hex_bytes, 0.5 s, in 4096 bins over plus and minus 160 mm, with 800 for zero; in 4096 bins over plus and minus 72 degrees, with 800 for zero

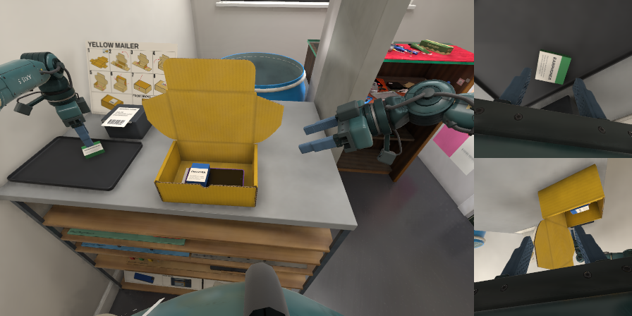R 162 293 381, -76 58 29, -36 -1 -93, 64. L -463 388 513, 0 100 0, -62 0 79, 65. Base. Head 6 43. Camera 1299, 0 68 73, 100 0 0

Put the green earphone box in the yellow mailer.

8008008008008008006AA8017D795880080080064B800800800800800
